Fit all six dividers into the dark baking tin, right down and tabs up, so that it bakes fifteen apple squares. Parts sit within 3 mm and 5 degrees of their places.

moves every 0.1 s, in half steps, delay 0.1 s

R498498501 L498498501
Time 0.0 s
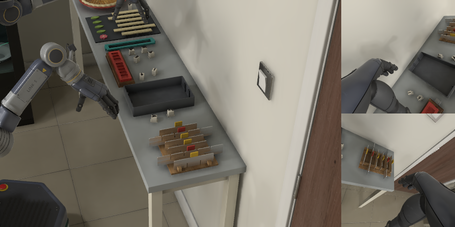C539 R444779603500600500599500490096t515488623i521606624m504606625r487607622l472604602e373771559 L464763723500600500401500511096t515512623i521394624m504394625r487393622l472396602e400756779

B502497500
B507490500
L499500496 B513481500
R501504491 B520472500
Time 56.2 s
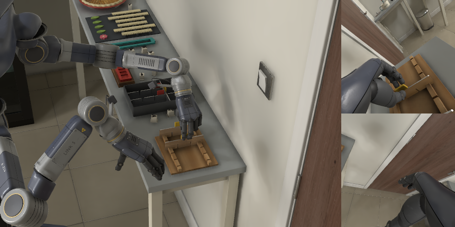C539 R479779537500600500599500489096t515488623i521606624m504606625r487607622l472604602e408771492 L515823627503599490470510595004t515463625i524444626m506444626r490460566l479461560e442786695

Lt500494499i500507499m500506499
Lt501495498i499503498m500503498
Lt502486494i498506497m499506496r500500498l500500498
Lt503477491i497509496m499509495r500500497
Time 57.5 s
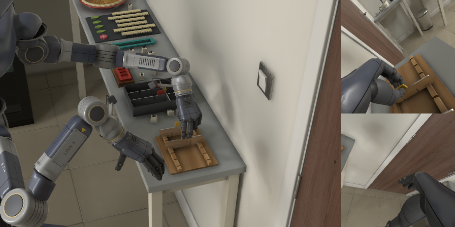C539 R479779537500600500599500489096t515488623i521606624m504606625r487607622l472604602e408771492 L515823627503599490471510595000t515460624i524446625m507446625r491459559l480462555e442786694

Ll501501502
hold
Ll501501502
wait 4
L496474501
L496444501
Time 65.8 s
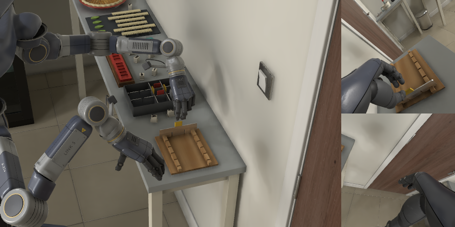C539 R479779537500600500599500489096t515488623i521606624m504606625r487607622l472604602e408771492 L509816643503600490471510595012t515466624i524440625m506439626r490460566l479461559e435781707

hold
hold
hold
L498510501
L498522501
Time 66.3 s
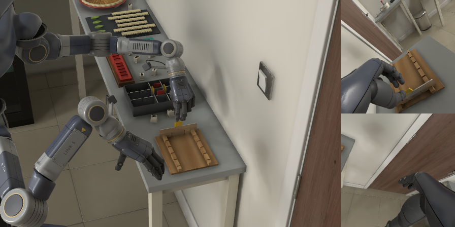C539 R479779537500600500599500489096t515488623i521606624m504606625r487607622l472604602e408771492 L509817644503599490471510595012t515466624i524440625m506439626r490460566l479461559e435781707

L498526501
L498524501
L498518501
L498512501
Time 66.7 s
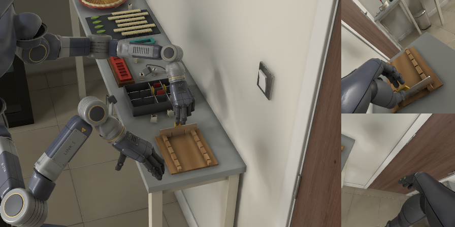C539 R479779537500600500599500489096t515488623i521606624m504606625r487607622l472604602e408771492 L509822644503599490471510595012t515466624i524440625m506439626r490460566l479461559e434784706

hold
hold
hold
Lt500496500i500505500m500506500
hold
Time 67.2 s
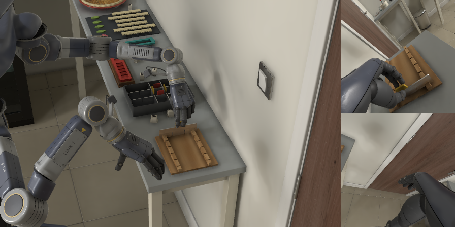C539 R479779537500600500599500489096t515488623i521606624m504606625r487607622l472604602e408771492 L509823644503600490471510595010t515466624i524441625m506441626r490460566l479461559e434785706

Lt500496500i499505500m500506499
Lt500496500i499506500m500506499
Lt500498499i499502499m500502499
Lt501489496i499505497m499505497r500500498l500499499
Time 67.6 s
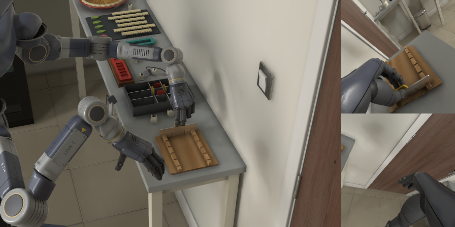C539 R479779537500600500599500489096t515488623i521606624m504606625r487607622l472604602e408771492 L509823644503599490471510595002t515463625i524446626m507446626r490460566l479461559e434785706

Lt502480492i498507496m499508495r500500497l501500497
Lt503478491i498509496m499510495r500500497l501500497
Lr500500497l501499497
Lt502480492i498510496r500500497l501499498
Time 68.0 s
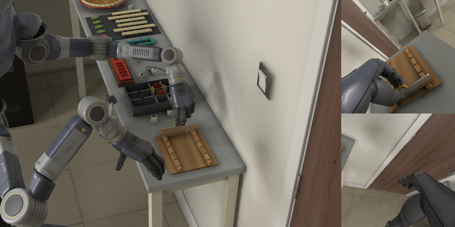C539 R479779537500600500599500489096t515488623i521606624m504606625r487607622l472604602e408771492 L509823644503600490471510595000t515461624i523446625m506446625r490460562l479461556e434785706

Lr500500497l500500498
Lr500500497l500500498
hold
Lr500499498l501501502
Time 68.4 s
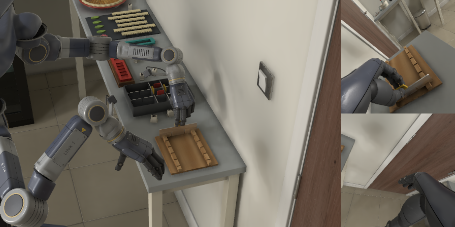C539 R479779537500600500599500489096t515488623i521606624m504606625r487607622l472604602e408771492 L509823644503600490471510595000t515461624i524446625m506446625r490460559l479460553e434785706

hold
hold
Ll502501502
hold
Ll501501501
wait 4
L498474501
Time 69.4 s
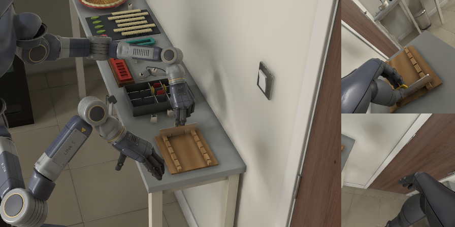C539 R479779537500600500599500489096t515488623i521606624m504606625r487607622l472604602e408771492 L509823644503600490471510595000t515461624i524446625m506446625r490459558l480463557e434785706

L498446501e509470507
L497420499e514456508
L495406504500496500500e510456509
L482414520500482500500e489464528
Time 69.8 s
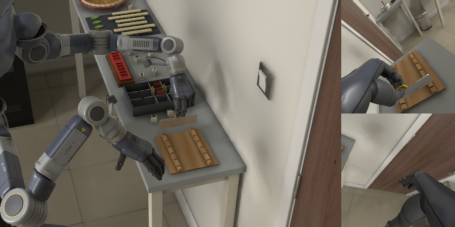C539 R479779537500600500599500489096t515488623i521606624m504606625r487607622l472604602e408771492 L509807644503599490470510595000t515461624i524446625m506447625r490459558l480463557e436777708

L469434537502464499500e464476546
L462464551502454499500e442492555
L458492557500448500500e429502555
L456506558500446500500
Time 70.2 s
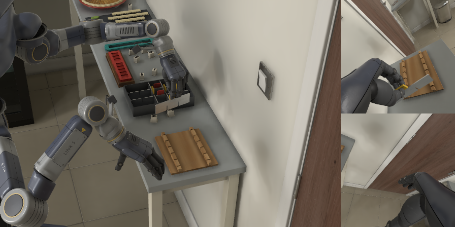C539 R479779537500600500599500489096t515488623i521606624m504606625r487607622l472604602e408771492 L502798655506600493440509580000t515461624i524446625m506447625r490459558l480463557e423774720

L458504557502448499500
L457504555502448499500
L457506555500446500500
L456504558500446500500e437496524
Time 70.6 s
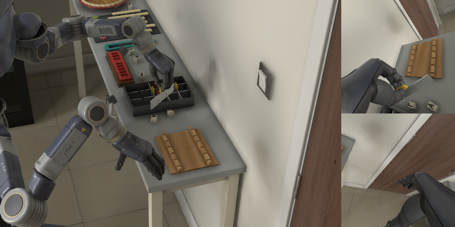C539 R479779537500600500599500489096t515488623i521606624m504606625r487607622l472604602e409771492 L492800667509600497413509549000t515461624i524446625m506447625r490459558l480463557e407776728

L456504558502446499500
L458504557502446499500
L458506557501446502500
L458506557501446502500
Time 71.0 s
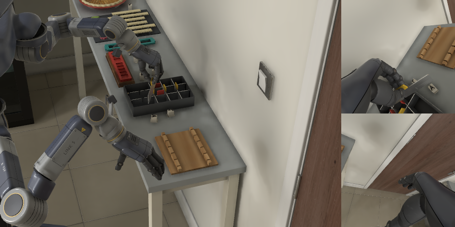C539 R479779537500600500599500489096t515488623i521606624m504606625r487607622l472604602e409771492 L482801682509600502400509504000t515461624i524446625m506447625r490459558l480463557e395776731

L459508554502448499500e465500505
L464514546502456499500e473502502
L471522537503464501500e479510502
L481526522503478501500e487512499
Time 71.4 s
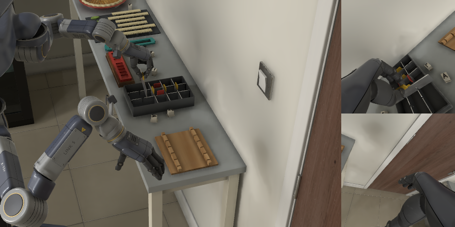C539 R479779537500600500599500489096t515488623i521606624m504606625r487607622l472604602e409771492 L475805691508599506404510475000t515461624i524446625m506447625r490459558l480463557e387778732

L491522510500490500500
L497512503
hold
hold
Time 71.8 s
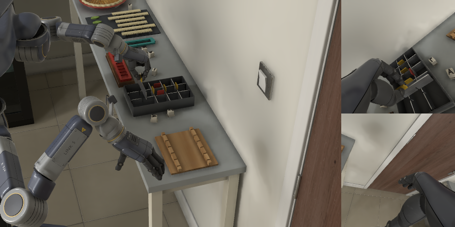C539 R479779537500600500599500489096t515488623i521606624m504606625r487607622l472604602e409771492 L474808693508599506405510471000t515461624i524446625m506447625r490459558l480463557e386779731

L497498499
L497500499503500501500
L500510496508502505500
L503520490514502508500
L502522493511500506500
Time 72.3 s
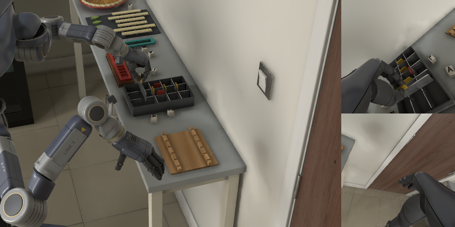C539 R479779537500600500599500489096t515488623i521606624m504606625r487607622l472604602e409771492 L475811692504599513404508472000t515461624i524446625m506447625r490459558l480463557e390778731

L499518496503500503500
L497516497
L497514497
L498514501497500499500
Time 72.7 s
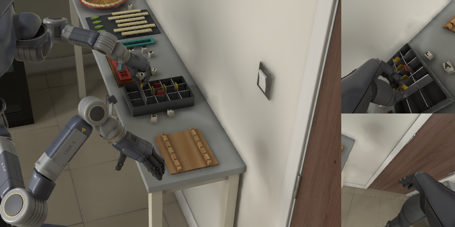C539 R479779537500600500599500489096t515488623i521606624m504606625r487607622l472604602e409771492 L474815691503599513404507472000t515461624i524446625m506447625r490459558l480463557e390780731

L499516503495500498500
L496520506490500495500
L495524508488500496500e464518495
L496528506490500497500e473514496
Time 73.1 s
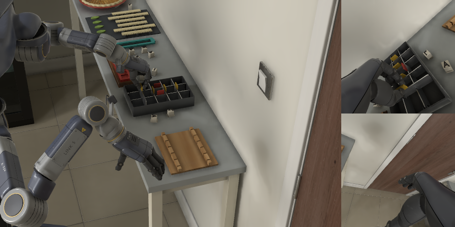C539 R479779537500600500599500489096t515488623i521606624m504606625r487607622l472604602e409771492 L474819693505600507404507472000t515461624i524446625m506446625r490459558l480463557e384784729

L497528503495500498500
L498522501497500499500
L497514499
hold
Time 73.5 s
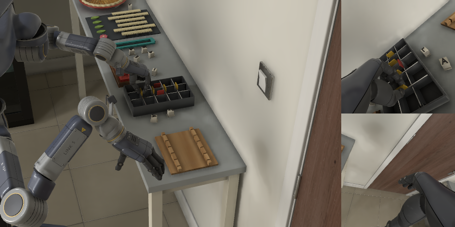C539 R479779537500600500599500489096t515488623i521606624m504606625r487607622l472604602e409771492 L474824693506600504404507472000t515461624i524446625m506446625r490459558l480463557e381787728

L496502501
hold
hold
Lt501490497i499505498m500505498l500501501
Lt500501500i500501500m500501500l500500501
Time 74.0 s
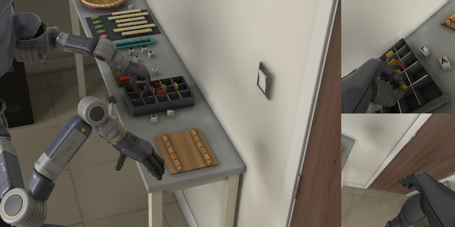C539 R479779537500600500599500489096t515488623i521606624m504606625r487607622l472604602e409771492 L474824693507600504404507472000t515462624i524446625m507446625r490459558l479463557e381787728

Lt500501500i500498500m500498500l500499500
Lt500502500i500497500m500497500l500499499
Lt500503500i500496500m500496500
Lt500505500i500495500m500494500r500500502l501500501
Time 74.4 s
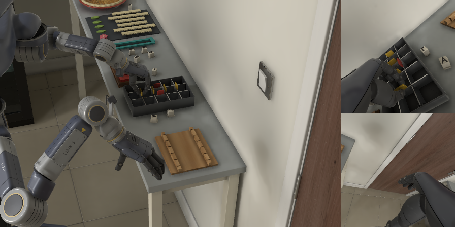C539 R479779537500600500599500489096t515488623i521606624m504606625r487607622l472604602e409771492 L474825693506600504404507472007t515465624i524443625m507443625r490459558l479462556e381787728

Lt500504500i500495500l500500502
Lr500499504l500499503
Lr500500504
Lm500499500
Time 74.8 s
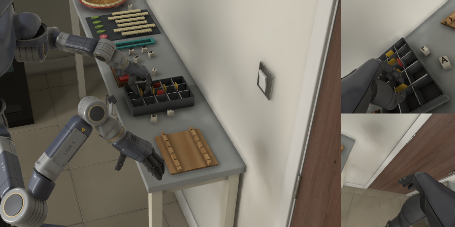C539 R479779537500600500599500489096t515488623i521606624m504606625r487607622l472604602e409771492 L474825693506600504404507472014t515468624i524439625m507439625r490459562l479462559e381787728

L499486498
L499460498r500500502
L493432498
L483410496r500500502e515452518
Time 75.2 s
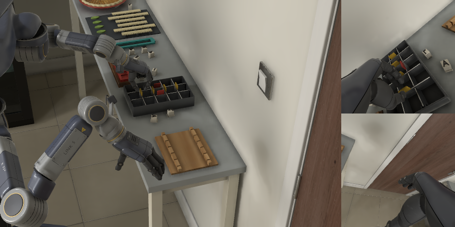C539 R479779537500600500599500489096t515488623i521606624m504606625r487607622l472604602e409771492 L474816693506600504404507472015t515468624i524438625m507438625r490459565l479461559e383784730

L466406489e507446519
L444414483r500501501e492454514
L433430483e480466510
L435448482e477474507
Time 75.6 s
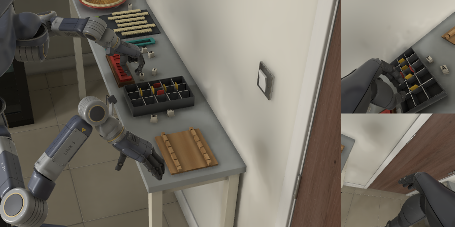C539 R479779537500600500599500489096t515488623i521606624m504606625r487607622l472604602e408771492 L462796689507600505404508472015t515468624i524438625m507438625r490460566l479461559e381773733

L447466486
L464480490
L481490495
L492494497
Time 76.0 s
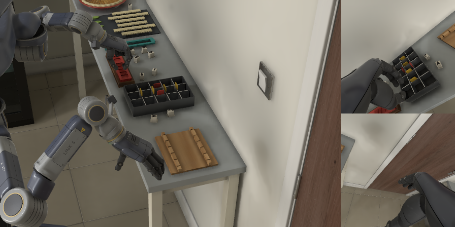C539 R479779537500600500599500489096t515488623i521606624m504606625r487607622l472604602e409771492 L455792687507600505404508472015t515468624i524438625m507438625r490460566l479461559e378771733

hold
L498500501
hold
hold
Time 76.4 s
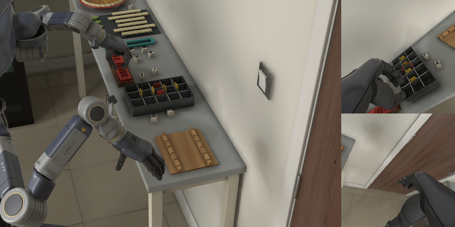C539 R479779537500600500599500489096t515488623i521606624m504606625r487607622l472604602e409771492 L455792687506600504404507472015t515468624i524438625m507438625r490460566l479461559e378771733

hold
hold
hold
hold
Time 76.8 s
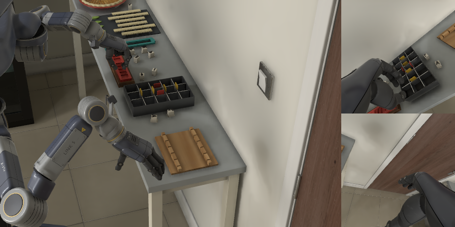C539 R479779537500600500599500489096t515488623i521606624m504606625r487607622l472604602e409771492 L455792687506600504404507472015t515468624i524438625m507438625r490460566l479461559e378771733

hold
hold
hold
hold
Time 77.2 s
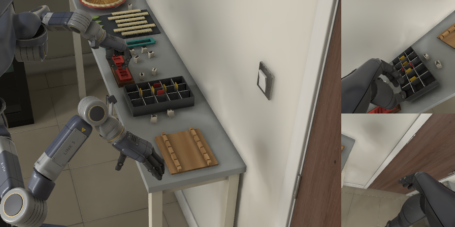C539 R479779537500600500599500489096t515488623i521606624m504606625r487607622l472604602e409771492 L455792687506600504404507472015t515468624i524438625m507438625r490460566l479461559e378771733

done
